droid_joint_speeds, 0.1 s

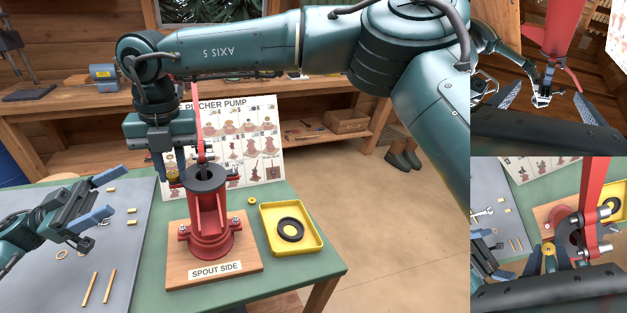R joints 118 4 -107 77 -60 84 70, 457 36 245, 0 0 -100, -5 -100 0, 25. L joints 26 41 -28 88 -19 70 -94, 458 149 226, 0 -91 41, 100 0 0, 104. Torso joints 412. Base. Head -11 34. Camera 116 -18 508, 81 -16 -57, -20 -98 0

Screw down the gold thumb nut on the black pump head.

[0.00, 0.00, 0.00, 0.00, 0.00, 0.00, 0.00, 1.00, 0.00, 0.00, 0.00, 0.00, 0.00, 0.00, 0.00, 0.05, 0.000, 0.000, 0.000, 0.00, 0.00, 0.00]
